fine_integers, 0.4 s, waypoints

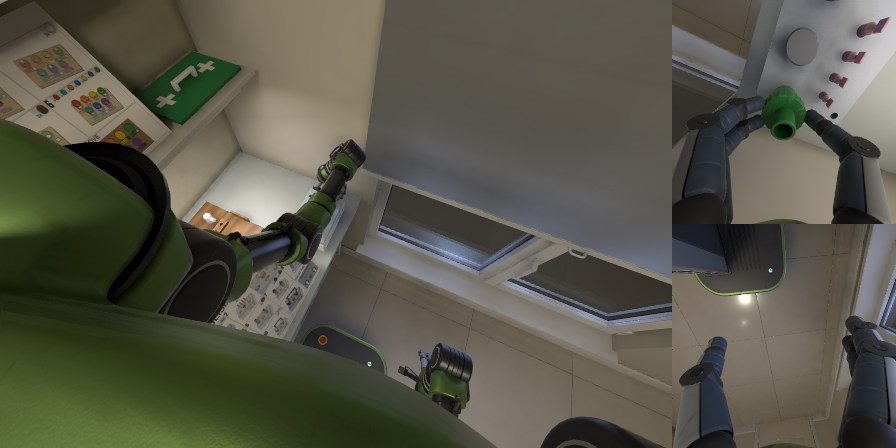R 152 -219 70, 11 0 -99, 99 0 11, 126, tips 0 -75 146, 12 74 147, -12 74 147. L 604 290 153, 0 -1 -100, -33 94 -1, 42, tips 0 31 145, 12 -29 146, -12 -28 146. Base. Head 25 62. Camera 91 28 991, 42 20 -88, 42 -91 0
15198,-21929,6967,21616,21705,1159,12610,0,-7486,14558,1151,7366,14673,-1152,7366,14673,60402,28971,15328,-5230,30955,-130,4198,0,3054,14490,1151,-2861,14638,-1151,-2846,14616,0,0,0,4357,10816

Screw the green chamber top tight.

15240,-21932,6961,21615,21703,1177,12610,0,-7483,14560,1151,7360,14675,-1151,7360,14675,60330,28923,15415,11215,29283,-68,2630,0,1454,14090,1152,-1661,14338,-1152,-1746,14316,1,-3,-2,4370,10817
